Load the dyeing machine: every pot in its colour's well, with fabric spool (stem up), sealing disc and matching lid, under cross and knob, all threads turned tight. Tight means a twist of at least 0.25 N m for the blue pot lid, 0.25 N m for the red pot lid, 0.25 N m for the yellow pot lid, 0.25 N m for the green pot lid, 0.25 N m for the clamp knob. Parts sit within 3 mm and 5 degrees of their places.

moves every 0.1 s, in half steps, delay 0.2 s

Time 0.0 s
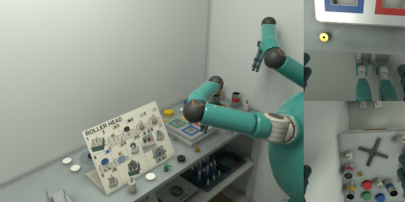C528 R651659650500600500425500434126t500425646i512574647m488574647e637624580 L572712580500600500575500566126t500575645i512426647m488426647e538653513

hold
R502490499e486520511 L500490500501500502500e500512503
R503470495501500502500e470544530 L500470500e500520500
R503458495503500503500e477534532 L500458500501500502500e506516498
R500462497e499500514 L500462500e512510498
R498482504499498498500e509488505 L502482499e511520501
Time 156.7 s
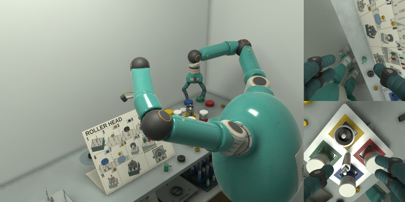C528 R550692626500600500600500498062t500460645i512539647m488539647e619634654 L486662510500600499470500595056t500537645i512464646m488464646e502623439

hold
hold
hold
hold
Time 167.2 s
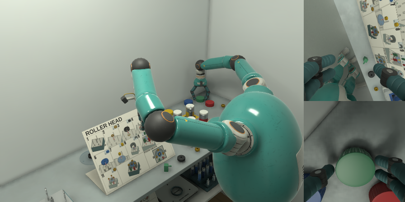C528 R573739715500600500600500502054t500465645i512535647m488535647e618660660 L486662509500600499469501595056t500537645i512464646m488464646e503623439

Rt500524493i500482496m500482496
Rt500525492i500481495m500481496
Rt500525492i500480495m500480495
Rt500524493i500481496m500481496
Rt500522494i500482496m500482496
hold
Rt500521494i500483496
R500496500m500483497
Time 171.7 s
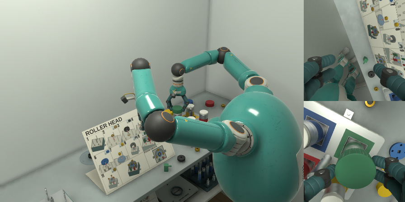C528 R527707619497600504406496533049t500467645i512533646m488533646e594645653 L486662509500600499469501595056t500537645i512464646m488464646e503623439

R500516500
hold
hold
hold
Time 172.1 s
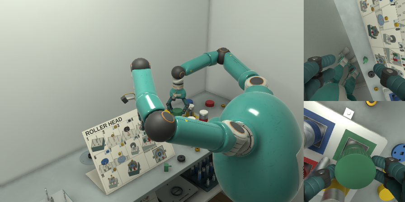C528 R527710619497600504406495533049t500467645i512533646m488533646e594645653 L486662509500600499469500595056t500537645i512464646m488464646e503623439

R498506501500532500500
R498506501500566500500
R497506499500590500500
R497506499500602500500e491494496
R497506499500608500500
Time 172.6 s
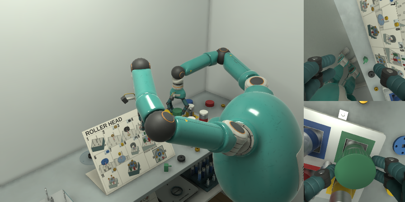C528 R527710619497600504421495561049t500467645i512533646m488533646e593645653 L486662509500600499469501595056t500537645i512464646m488464646e503623439

R497506499500610500500
R497506499500610500500
R496506500500610500500e495492496
R496506500500610500500
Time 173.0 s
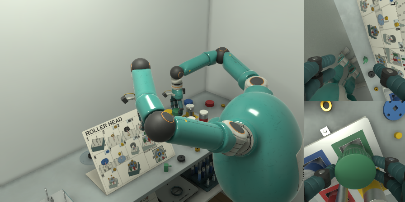C528 R527710619500600503488497599049t500467645i512533646m488533646e592644652 L486662509500600499469501595056t500537645i512464646m488464646e503623439

R496506502500610500500t500519495i500485497
R496506502500610500500
R496506502500610500500e502492499
R496506502500610500500
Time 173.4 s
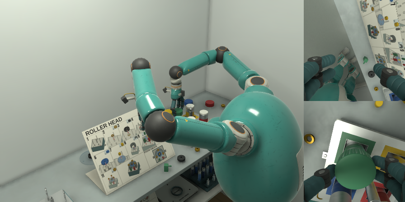C528 R527710619501600501564499577049t500467645i512533646m488533646e592643652 L486662509500600499469501595056t500537645i512464646m488464646e503623439

R496506502500610500500
R499506503500610500500
R499506503500612500500e506490499
R499506503500610500500
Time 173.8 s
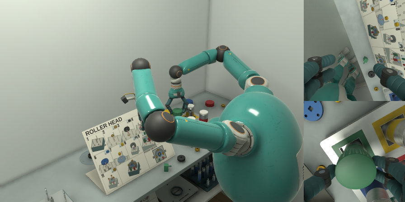C528 R526710620500600499600500507049t500467645i512533646m488534646e593641652 L486662509500600499469501595056t500537645i512464646m488464646e503623439

R499506503502610499500
R499506503502612499500
R499506503500612500500
R499506503501610502500e505486497
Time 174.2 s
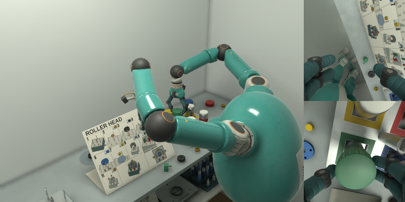C528 R527710620498600498573500432049t500467645i512533646m488534647e594639652 L486662509500600499469500595056t500537645i512464646m488464646e503623439

R499506503501610502500
R498506501500610500500
R499506503500610500500
R498506501502602499500
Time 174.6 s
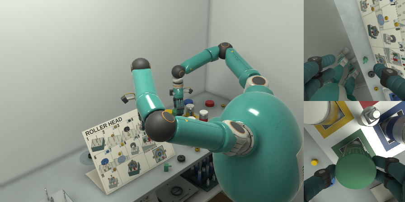C528 R527710620495600499501499400049t500467645i512533646m488534647e596637651 L486662509500600499469500595056t500537645i512464646m488464646e503623439

R498506501502588499500
R498506501500554500500e495492496
R499506503
hold
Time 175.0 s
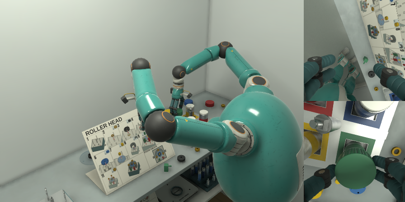C528 R527710620495600501437497422049t500467645i512533646m488533646e595635651 L486662509500600499469501595056t500537645i512464646m488464646e503623439

hold
Rt500510498i500492499m500491499
Rt500501500i500499500m500499500
Rt500499500i500501500m500501500
R499506503502496499500t500498500i500503500m500503500
R499504503501468497500t500497500i500504500m500504500
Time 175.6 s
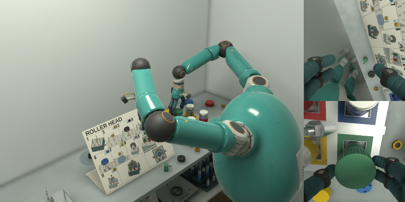C528 R527710620494600501435497424052t500466645i512534646m488534647e595635651 L486662509500600499469500595056t500537645i512464646m488464646e503623439

R498502501501436497500t500494500i500505500m500506500
R497500499499410498500i500505500
R497498499499394498500i500503500m500502500e499508503
R498500501500386500500i500501500
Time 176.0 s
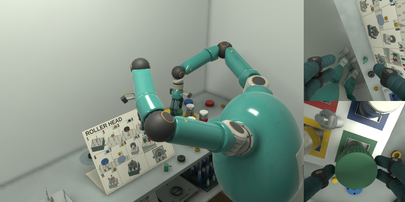C528 R527711620496600500472499404062t500461645i512540647m488540647e595637651 L486662509500600499469500595056t500537645i512464646m488464646e503623439

R497500499500386500500
R499502498502386499500i500499500e493506499
R499500498502386499500
R499498498500386500500
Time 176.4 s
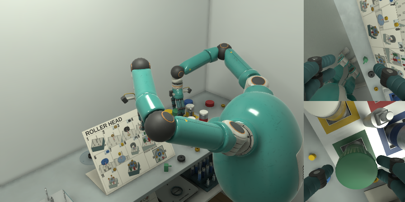C528 R527711620497600500553501416064t500459645i512541647m488540647e594638651 L486662509500600499469501595056t500537645i512464646m488464646e503623439

R499500498500388500500
R500500500500388500500e498506501
R499500498500386500500
R499500498500386500500
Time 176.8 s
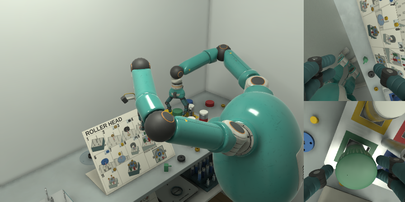C528 R526710620498600500599502484064t500459645i512540647m488540647e593640652 L486662509500600499469501595056t500537645i512464646m488464646e503623439

R502502499500386500500
R502500499498386501500e501504502
R502500499498388501500
R500500500500388500500
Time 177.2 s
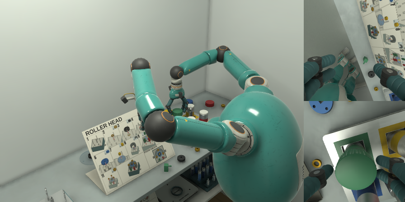C528 R527711619498600501577501564064t500459645i512540647m488540647e593642652 L486662509500600499469501595056t500537645i512464646m488464646e503623439

R500500500500388500500
R500500500500396500500e501504502
R502500499500410500500t500504500i500496500m500496500
R500500500500446500500t500507500i500494500m500494500
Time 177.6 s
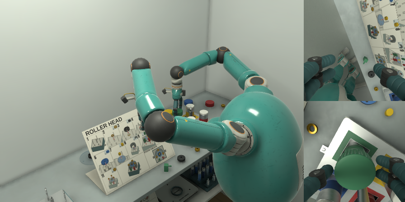C528 R527710619498600501505499600064t500459645i512540647m488540647e593644653 L486662509500600499469501595056t500537645i512464646m488464646e503623439

Rt500507500
R500500500t500502500i500497500m500497500
R500500500500506500500t500499500i500495500m500495500
R500500500500534500500i500495500m500495500
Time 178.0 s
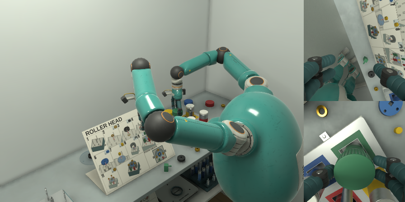C528 R527710619498600501482498598054t500464645i512535647m488535647e593644653 L486662509500600499469500595056t500537645i512464646m488464646e503623439

R500500500500566500500t500501500i500499500m500499500
R500500500500592500500t500513498i500494499m500493499e501490497
R500500500500608500500t500523495i500487497m500486497
R498500501500614500500t500528492i500480495m500480495
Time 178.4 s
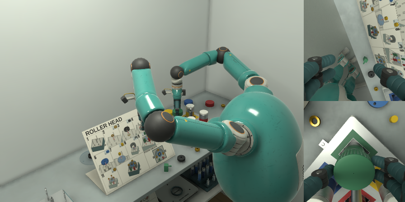C528 R527710619498600501525499597052t500464645i512533647m488534647e593643653 L486662509500600499469501595056t500537645i512464646m488464646e503623439

R498502501500616500500t500525493
R500500500501616502500i500480495m500479495e501488497
R500500500503616501500t500522493i500481495m500480495
R500500500500616500500t500521494i500482496m500481496
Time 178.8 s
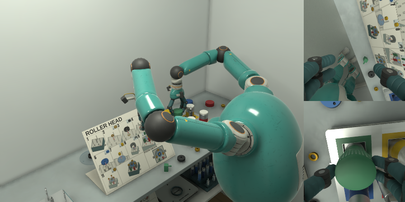C528 R527711620498600501590502544049t500467645i512533647m488534647e594642652 L486662509500600499469501595056t500537645i512464646m488464646e503623439

R498500501500616500500t500520495
R498500501500616500500i500483496m500482496e500488496
R498500501501616502500
R498502501501616502500t500519495
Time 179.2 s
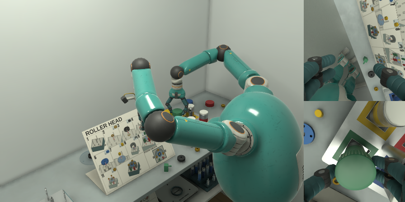C528 R527711620498600501592502460049t500467645i512533646m488534647e593640652 L486662509500600499469501595056t500537645i512464646m488464646e503623439

R499502503502616499500
R499502503502616499500e498486496
R498502501500616500500
R498502501501616502500
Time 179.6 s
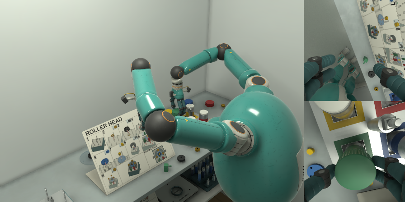C528 R527711620498600501529502404049t500467645i512533646m488534647e593638651 L486662509500600499469501595056t500537645i512464646m488464646e503623439

R499502503503614501500
R499502503502606499500
R499502503500590500500e499488494
R499502503500554500500
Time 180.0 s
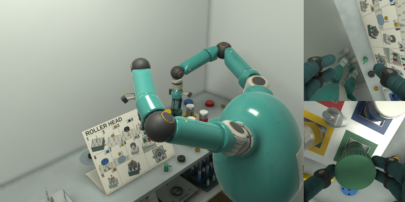C528 R527711620498600501448500415049t500467645i512532646m488533647e593636650 L486662509500600499469500595056t500537645i512464646m488464646e503623439

R500502500500520500500
R500502500
hold
Rt500516497i500488498m500487498
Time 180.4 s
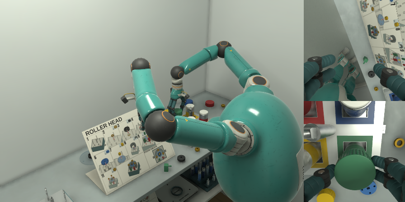C528 R527711620498600501429499430049t500466645i512532646m488533646e593635650 L486662509500600499469501595056t500537645i512464646m488464646e503623439

Rt500505499i500496499m500496499
R500502500502498499500t500499500i500501500m500501500
Rt500498500i500502500m500502500
R499502503500494500500t500497500i500503500m500503500
R499500503500468500500t500496500i500504500m500504500
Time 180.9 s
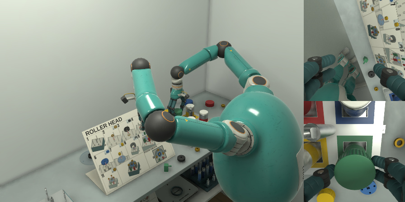C528 R527711620498600501429500429052t500464645i512533646m488534647e593635650 L486662509500600499469501595056t500537645i512464646m488464646e503623439

R498500501500436500500t500495500i500506500m500505500
R500500500500410500500i500505500
R500500500498394501500t500498500i500503500
R500500500498386501500e502506504
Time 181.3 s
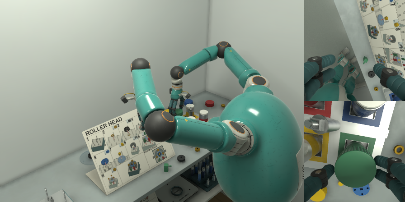C528 R527711620498600501456500410061t500460645i512538646m488538647e593636650 L486662509500600499469501595056t500537645i512464646m488464646e503623439

R500500500500386500500
R499500498500386500500
R499500498500386500500
R499502498500386500500e498508501
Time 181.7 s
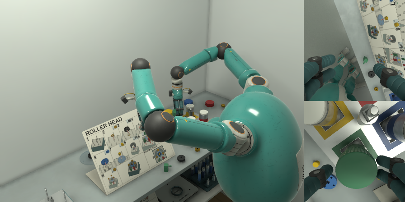C528 R527711620498600501537502407064t500459645i512540646m488540647e594638651 L486662509500600499469501595056t500537645i512464646m488464646e503623439

R499500498500386500500
R498500501500386500500
R500502500499386498500
R500500500499386498500e498504501
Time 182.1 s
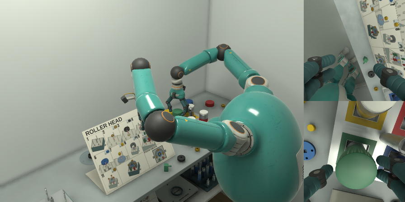C528 R526711620497600501595503468064t500459645i512540646m488540647e594641652 L486662509500600499469500595056t500537645i512464646m488464646e503623439

R499498498500386500500
R501500497498386501500
R502500499498386501500
R500500500500386500500e501504502
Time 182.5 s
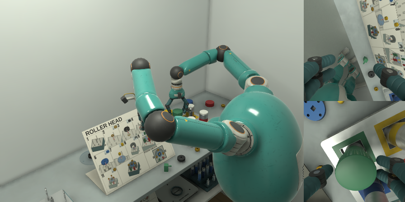C528 R526711619498600501586501550064t500459645i512540646m488540647e593642652 L486662509500600499469501595056t500537645i512464646m488464646e503623439

R500500500500386500500
R502500499500386500500
R502500499500388500500
R500500500499396498500e498504501
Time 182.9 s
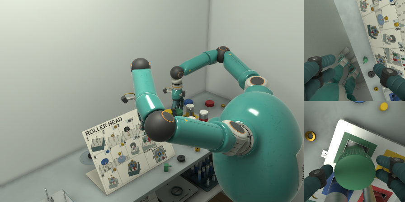C528 R527711619498600501519499598064t500459645i512540646m488540647e594644653 L486662509500600499469501595056t500537645i512464646m488464646e503623439

R500500500499410498500t500504500i500496500m500496500
R500502500500446500500t500507500i500493500m500494500
Ri500495500
Rt500503500m500497500
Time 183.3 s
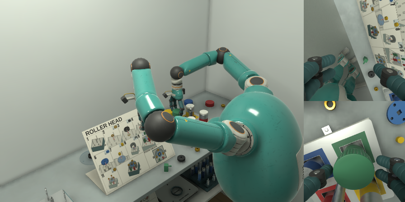C528 R527711619498600501450498587061t500460645i512539646m488538647e593645653 L486662509500600499469501595056t500537645i512464646m488464646e503623439

R501500502500506500500t500499500i500495500m500495500
R501500502500532500500m500495500
R500500500500564500500i500495500
R497500499500590500500t500509499e498490496
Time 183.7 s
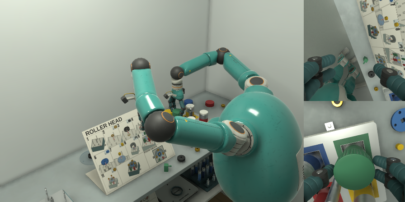C528 R527711619498600501451498587054t500463646i512534646m488533647e594645653 L486662509500600499469500595056t500537645i512464646m488464646e503623439

R499500498500606500500t500519496i500490498m500488497
R499500498500612500500t500527492i500482495m500480494
R500500500500614500500i500481495m500478494
R500500500500614500500t500524493i500480495m500477494e501488497
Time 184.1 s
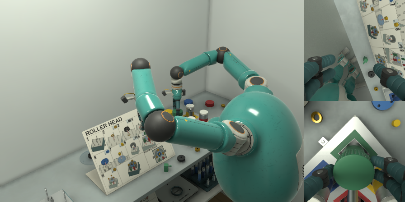C528 R527711619498600501518499598050t500466645i512531646m488533647e593644653 L486662509500600499469501595056t500537645i512464646m488464646e503623439

R500500500501614502500t500522494i500482496m500478495
R500500500503614501500m500479495
R497500499500614500500t500521495i500483496m500480495
R497500499500614500500t500520495
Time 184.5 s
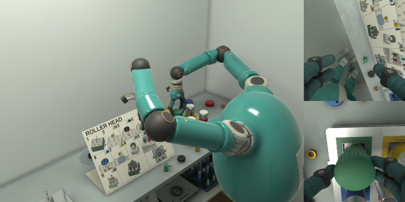C528 R527711620498600501586501551049t500466645i512531646m488533646e594642652 L486662509500600499469501595056t500537645i512464646m488464646e503623439

R498500501500614500500i500484496e500486496
R498500501501614502500
R498500501501614502500t500519495
R499500503501614502500
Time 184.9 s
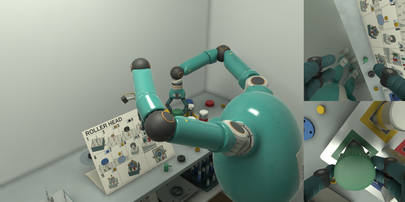C528 R527711620498600501595502468049t500466645i512531646m488533646e593640651 L486662509500600499469500595056t500537645i512464646m488464646e503623439

R497500504503614501500
R497500504502614499500e497486495
R496500502501612502500
R498500501501594502500
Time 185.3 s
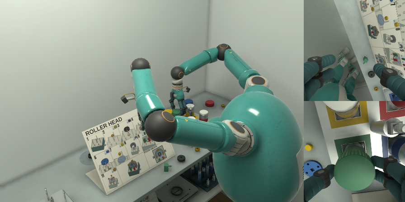C528 R527711620498600501539502408049t500466645i512531646m488533646e593638651 L486662509500600499469501595056t500537645i512464646m488464646e503623439

R499502503502570499500
R500500504502552499500
R499500503503540501500
R499500503501528502500
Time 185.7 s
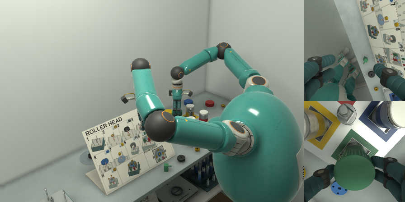C528 R527711619498600501477500403049t500466645i512531646m488533646e593637651 L486662509500600499469501595056t500537645i512464646m488464646e503623439

R497500504500516500500
R497500504502508499500
hold
hold
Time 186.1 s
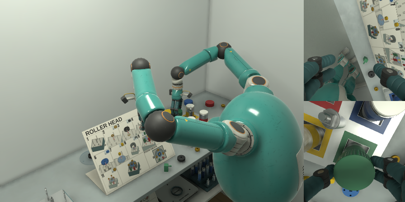C528 R527711620498600500461500408049t500466645i512530646m488533646e593637650 L486662509500600499469501595056t500537645i512464646m488464646e503623439

R499500503501510502500
R499500503501520502500
R497500504502520499500t500521495m500481496
R497500504502518499500
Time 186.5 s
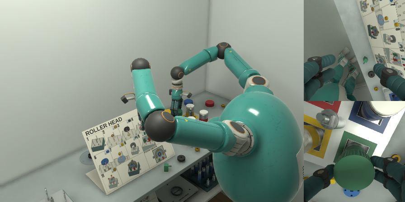C528 R527711619497600501457499410049t500466645i512530646m488533646e594637651 L486662509500600499469501595056t500537645i512464646m488464646e503623439

R499500503502516499500
R499500503500514500500
R499500503500510500500
R497500504502508499500
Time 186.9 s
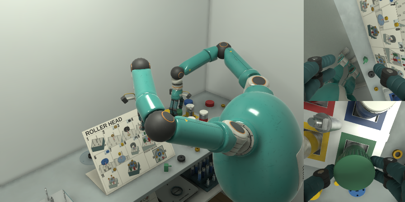C528 R527711619498600501448500415049t500466645i512530646m488533646e593636650 L486662509500600499469501595056t500537645i512464646m488464646e503623439

hold
R499500503501506502500
hold
hold
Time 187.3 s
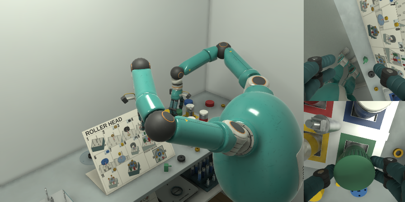C528 R527711619498600501446500416049t500465645i512530646m488533646e593636650 L486662509500600499469501595056t500537645i512464646m488464646e503623439

Rt500515497i500489498m500486497
R497500504502504499500t500505499i500496499m500495499
Rt500499500i500501500m500501500
R499498503t500498500i500502500m500502500
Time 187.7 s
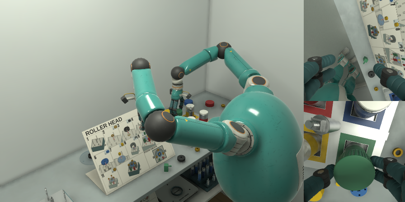C528 R527711619498600501446500416050t500465645i512530646m488533646e593636650 L486662509500600499469501595056t500537645i512464646m488464646e503623439

R499480503500504500500t500497500i500503500m500503500
R500460509t500496500i500504500m500504500e509478495
R510454535500498500500t500495500i500507500m500505500
R522464566499494498500t500497500i500506500
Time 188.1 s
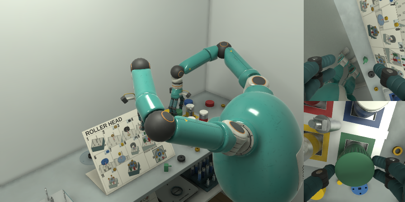C528 R527707620498600501444500417057t500462645i512535646m488536646e594634650 L486662509500600499469501595056t500537645i512464646m488464646e503623439

R528474589499492498500t500494500i500509500m500507500
R531482599500492500500t500495500m500506500
R532488601500492500500
R534494600500492500500
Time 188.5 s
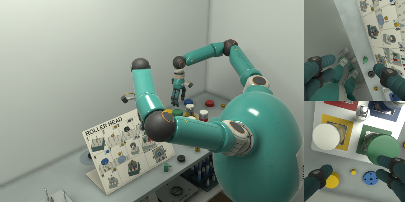C528 R533701638498600501448500414070t500456645i512543646m488543647e606634653 L486662509500600499469500595056t500537645i512464646m488464646e503623439

R532504601500490500500
R532512601499490498500e528508505
R532522601499490498500i500500501
R532530597502492499500
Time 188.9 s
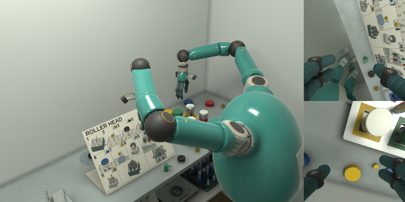C528 R540701660499600500454499411073t500454645i512545646m488545646e614637655 L486662509500600499469501595056t500537645i512464646m488464646e503623439

R533538594502492499500
R530544593500490500500
R529550591500490500500
R528554589502492499500
